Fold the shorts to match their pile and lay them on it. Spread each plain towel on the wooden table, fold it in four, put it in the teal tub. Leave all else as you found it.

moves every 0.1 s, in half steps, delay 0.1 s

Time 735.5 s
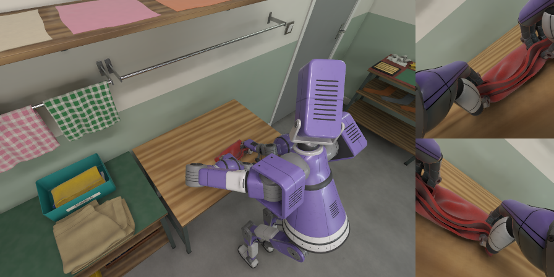C548 R569755451481595524442470576006t517543619i520565624m504565623r487566622e662713452 L540755426484595525552530420006t517457619i521437624m504435623r487435622e497687365

R498504503507500504500t500504500i500492499r500496500 L496506502507498504500t499497500i500508498m500505500r500505500
R496504502506500506500t499504499r500496500 L498506503506498506500
R498506503508500507500t499502500i500493499m500497500r500496500 L498504503508500507500t499497500i500506498r500503499
R498506503509500508500t500505499i500492498m500496500 L496506502510500506500t500490496i499510497m500506498r500503499
R498506503509500508500 L496506502510500506500t500490496
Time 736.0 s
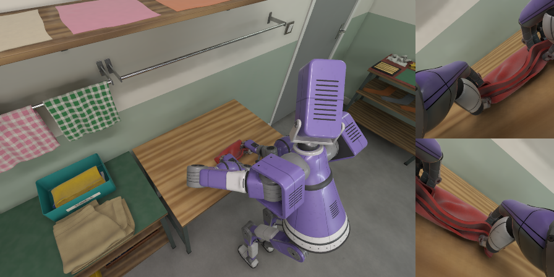C548 R568755451476592531444461573007t517541621i520563625m504563625r487561622e663714450 L539755427479592532551538423007t517460621i521438624m504437624r487439622e498689366

R498506503508500507500t501515494i500487496m501493498r500498499 L496506502508500507500t502480491i499516495m501509497
R497506505507500504500t501517493i500485495m501493497r500497499 L495506504507500504500t503476488i499518493m501510496
Rt502524488i500480493m501490496 L496506502503500502500t503475487i499519492m501510496r501503500
Rt502526486i499479491m500489495 Lt503474487i499520492m500511496
Ri499478491r500498500
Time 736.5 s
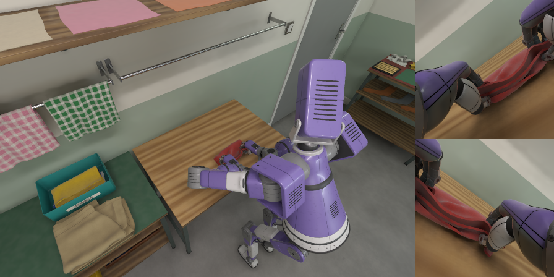C548 R568755452473589536445455571004t517543621i520563625m504561625r487559622e663715449 L539755428475589538549545425003t516458621i520439624m504439625r487441622e499691365

Rt502526486 L497506501i500521492m501511496r500503499
Rm501488496 Lt504474486i501522491m501512495r500504499
Rt503526486i500477491 Lt504473486
R498506503t503527485m501488495r501498500 Lm501512495
Rr500497500 Lm501512495r500503500
Rm500488495 Lt500472485m501512495
